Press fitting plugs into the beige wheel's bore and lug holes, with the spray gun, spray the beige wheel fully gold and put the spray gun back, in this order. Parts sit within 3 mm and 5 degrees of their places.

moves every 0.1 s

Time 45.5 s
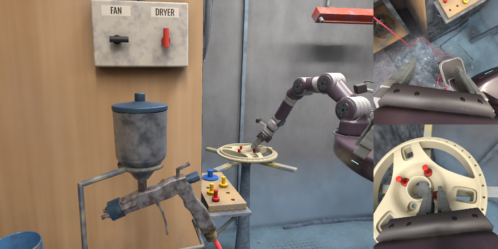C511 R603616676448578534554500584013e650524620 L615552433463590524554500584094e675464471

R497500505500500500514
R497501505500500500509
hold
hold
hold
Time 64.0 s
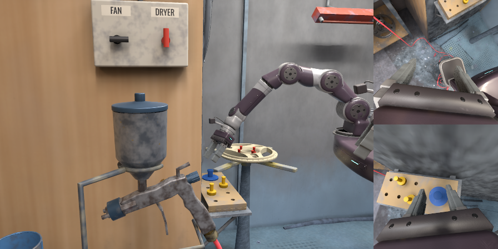C511 R525595546445578470453501588050e608506563 L615552433463590524554500584094e675464471

R498513498
R499508501
hold
hold
hold
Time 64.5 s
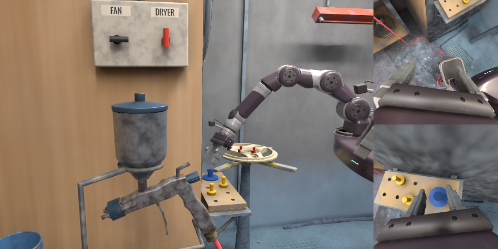C511 R525597546445578470453501588050e607508563 L615552433463590524554500584094e675464471

hold
hold
R500504501
hold
hold
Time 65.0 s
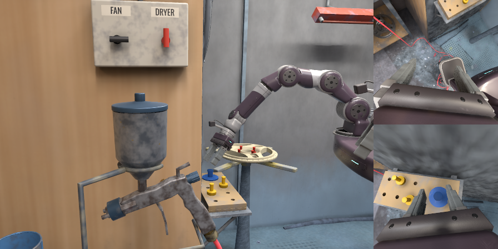C511 R525597546445578470453501588050e607508563 L615552433463590524554500584094e675464471

hold
R500510502500500500492
R500517502
R500521502
R499522502
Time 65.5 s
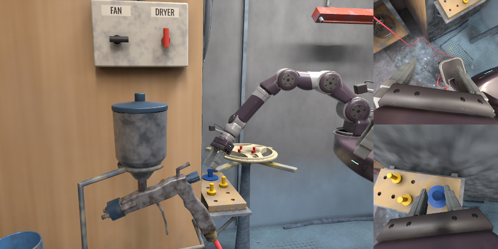C511 R525603546445578470453500588042e606512563 L615552433463590524554500584094e675464471

R500521501
R500517501
R500511501
hold
hold
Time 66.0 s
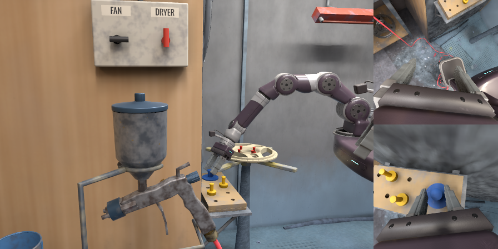C511 R525608546445578470453500588042e605517564 L615552433463590524554500584094e675464471

R499503501499500499460
R499503501499500499460
R499503502500500500468
hold
hold
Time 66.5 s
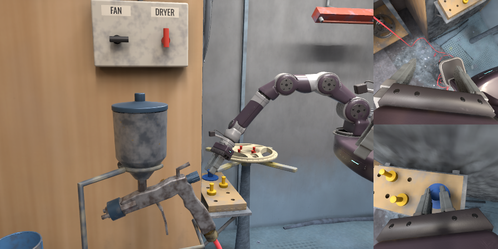C511 R525609546445578469453501588022e605517564 L615552433463590524554500584094e675464471

hold
hold
hold
R499494501
R499484502
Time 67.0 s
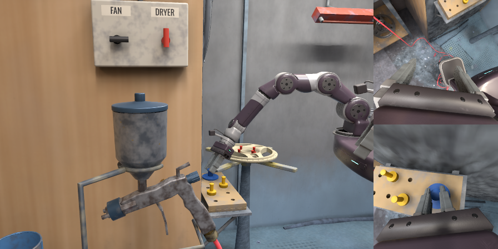C511 R525606546445577470453501588022e605516564 L615552433463590524554500584094e675464471

R500469503
R503462506500501499500
R508465520500504499500
R515476535500507499500
R521489545499510499500
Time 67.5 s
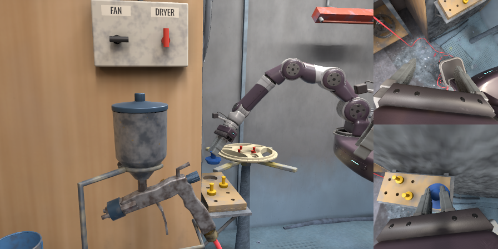C511 R529589556442577474459500591022e612501566 L615552433463590524554500584094e675464471

R524499550500511499500
R524504552500511499500
R524504552500511499500
R523504552500512499500
R523504553500512499500
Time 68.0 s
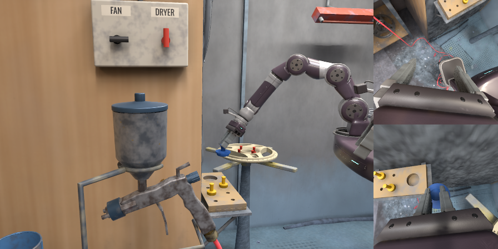C511 R542589580439577485477501597022e622497577 L615552433463590524554500584094e675464471

R523504553500512499500
R523504553500511499500
R522505553501512499500
R522505553501512499500
R522505553500512500500
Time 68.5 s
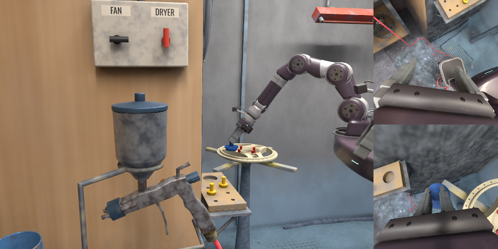C511 R558590609437578499500501600022e630496587 L615552433463590524554500584094e675464471

R522505554500512500500
R522505554501512500500
R521505554501511499500
R521505554500511499500
R521505554500512500500
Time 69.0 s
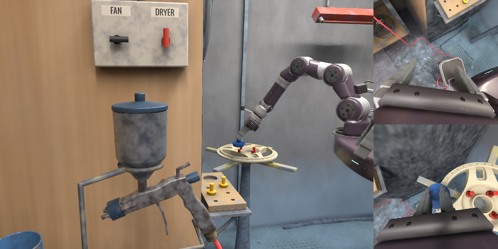C511 R572592635439578512520501598022e636499598 L615552433463590524554500584094e675463471

R522505554501512500500
R522505555501512500500
R522505555500512500500
R521506555501512500500
R519509552501511500500
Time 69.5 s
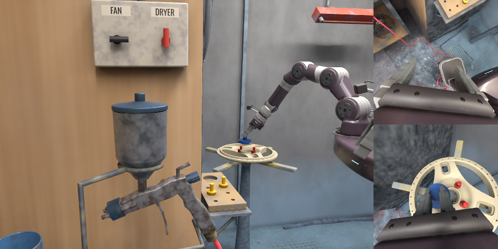C511 R586595662442578525540501592022e643504610 L615552433463590524554500584094e675463471

R516512545501509500500
R508515530501506500500
R501516515
R497512506
R496506504
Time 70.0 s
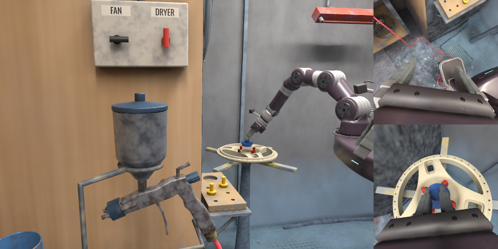C511 R590601670444578529547500588022e645512616 L615552433463590524554500584094e675463471

hold
hold
hold
hold
hold
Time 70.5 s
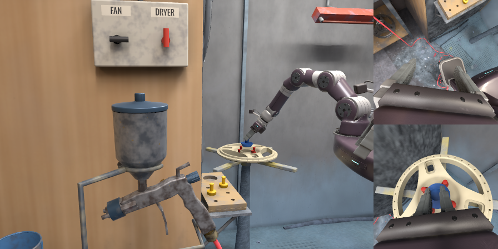C511 R590602670444578529547500588022e644512616 L615552433463590524554500584094e675463471

hold
hold
R496506503
R495513503
R496518503
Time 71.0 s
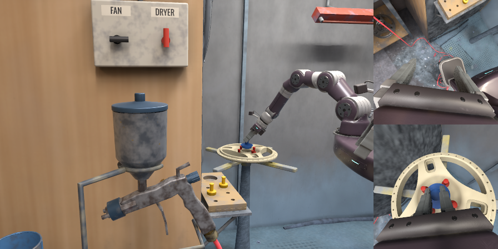C511 R590605670444578529547500589022e644514616 L615552433463590524554500584094e675463471

R496518504
R497515505
R497512505
R497510505
R496509505
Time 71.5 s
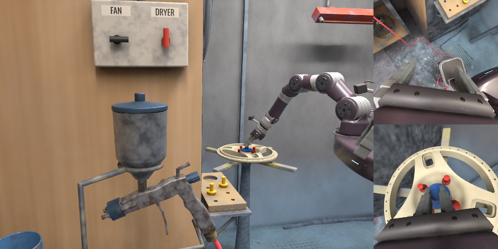C511 R590612670444578529547500589022e643520617 L615552433463590524554500584094e675463471

R496505505
hold
hold
hold
R496503504
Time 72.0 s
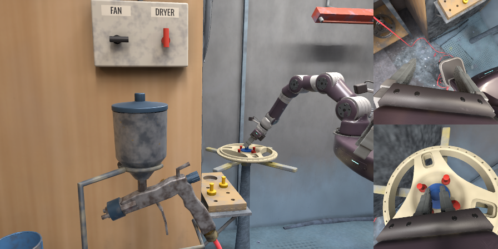C511 R590612670444578529547500588022e643521617 L615552433463590524554500584094e675463471

R496505504
hold
hold
hold
R496501504
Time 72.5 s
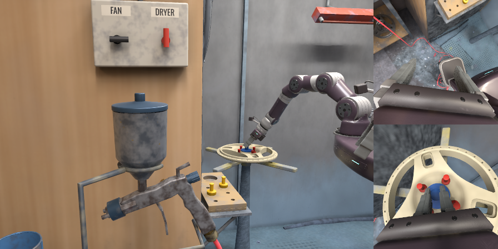C511 R590612670444578530547500588022e643521617 L615552433463590524554500584094e675463471

R496498504
hold
R496497504
hold
hold
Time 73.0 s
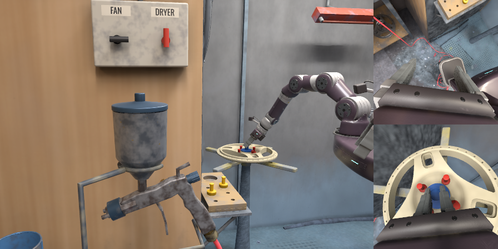C511 R590612670445578529547500588022e643520617 L615552433463590524554500584094e675464471

R496499504500500500514
R496500504500500500509
hold
hold
hold
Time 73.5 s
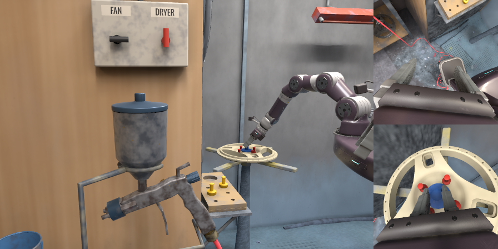C511 R590612669445578530547500588031e643520617 L615552433463590524554500584094e675463471

hold
hold
hold
R496492505 L491501499500498501466
R496482505 L484501495501496503500
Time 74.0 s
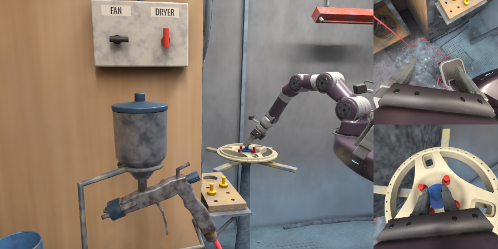C511 R590610670444578530547500588031e643519617 L613552432461589523552501585080e675463470

R496468504500499500500 L476501490502494506500
R496459499500497500469 L469502485502492509500
R493460483501493500500 L463502481502489511500
R491468466503488501500 L459502479501487513500
R489480454504484501500 L458502478501486513500
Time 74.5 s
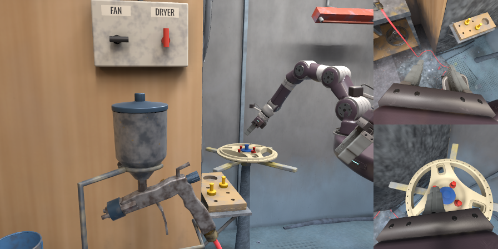C511 R588592661441576527539497592000e645503609 L598553424444581520538504592060e666462460

R489490448504482501500 L458502477500487512500
R489495446504481501500 L457502477500488512500
R489496446504481501500 L457502478501488512500
R489495445504481501500 L458502478501489512500
R489495444505481501500 L458502477501489512500
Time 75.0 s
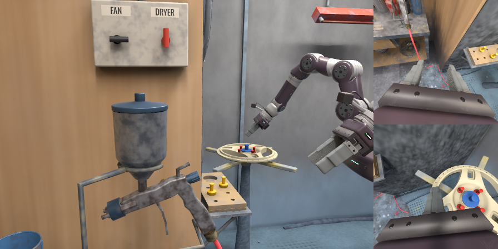C511 R582587629433573512504487599000e647495595 L574553410425565507515507599060e654465448

R490495444505481501500 L458502477502489512500
R490496445504481501500 L458502477502489513500
R489495445504480501500 L458501478502490514500
R489495445504480501500 L458501478502490515500
R490495445505481501500e505480461 L458501477502490517500
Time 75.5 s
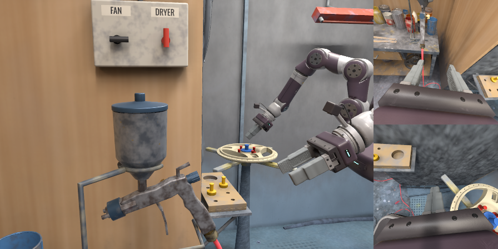C511 R577584602431572498475478594000e648491581 L554553398412548497498502600060e640473437

R491495445505481502500e503479465 L458501477501490517500
R491495445504481502500e502480466 L459501478500492516500
R490495445504481501500e502482466 L459501479498494515500
R491495445505481501500e503484465 L459501479497495514500
R491495444505480501500e502486467 L459502480496497512500
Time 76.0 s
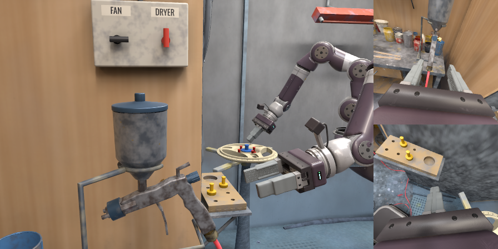C511 R572580572432572483447468579000e645484570 L532554386404523486486499599060e624487428

R491495445504480501500e502488468 L457504483
R492495445504481501500e502490468 L457505487499499503500
R492494445505481502500e501491468 L465505493e483529481
R492494445505481502500 L477504498
R493495446504481501500 L488502501
